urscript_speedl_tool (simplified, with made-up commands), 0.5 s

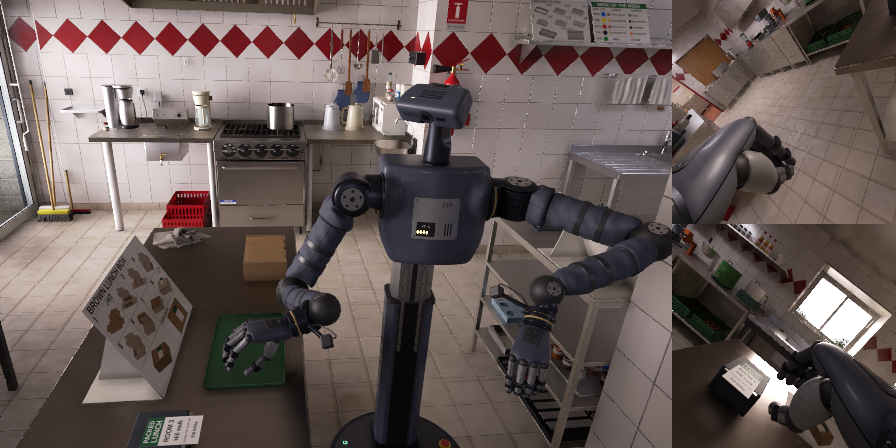R -185 680 824, -54 82 -20, -76 -57 -29, 31, tips 15 24 124, 21 70 126, 4 70 125, -12 71 122, -28 73 109. L 405 697 806, -9 98 -15, 50 17 85, 0, tips 15 -43 123, 22 -52 126, 4 -51 125, -13 -51 122, -28 -53 110. Base. Camera 1740, 1 38 93, 100 -3 0

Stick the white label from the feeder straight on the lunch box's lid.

right: speedl(in_tool([0.000, 0.000, 0.000, 0.00, 0.00, 0.00]), a=5)
right: rq_move(173)
right: set_thumb([0.000, 0.000, 0.000])
right: set_index([0.000, 0.000, 0.000])
right: set_middle([0.000, 0.000, 0.000])
right: set_ring([0.000, 0.000, 0.000])
right: set_little([0.000, 0.000, 0.000])
left: speedl(in_tool([0.000, 0.000, 0.000, 0.00, 0.00, 0.00]), a=5)
left: rq_move(255)
left: set_thumb([0.000, 0.000, 0.000])
left: set_index([0.000, 0.000, 0.000])
left: set_middle([0.000, 0.000, 0.000])
left: set_ring([0.000, 0.000, 0.000])
left: set_little([0.000, 0.000, 0.000])
set_base([0.169, -0.003, -0.073])
